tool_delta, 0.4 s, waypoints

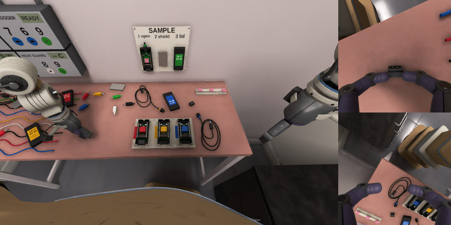R 273 320 163, 0 100 0, -86 0 -51, 42, tips 0 -30 131, 0 29 131. L -361 516 253, 0 100 0, -95 0 32, 20, tips 0 20 130, 0 -17 130. Base. Head 9 54. Camera 527, 0 81 59, 100 0 0

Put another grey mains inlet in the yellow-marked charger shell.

R500500500500500501500t500500500i500500500 L492461453499500499486t500495498i500508497 B500500500
